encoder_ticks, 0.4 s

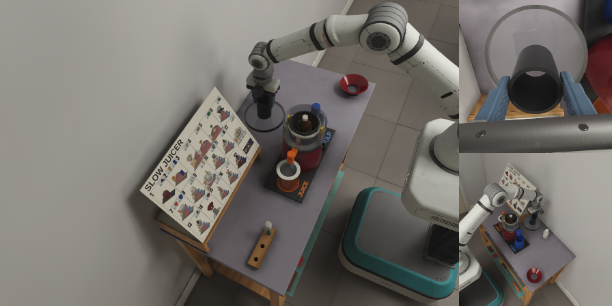R joints -2 49 75 0 56 -86, 714 21 198, 0 0 -100, -100 4 0, 55. Torso joints 542. Camera 349 774 1177, 33 -43 -84, -89 -45 -12
2026,2602,2905,2047,2682,1070,55,542

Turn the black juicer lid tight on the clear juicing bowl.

2027,2527,2850,2047,2813,1067,47,542
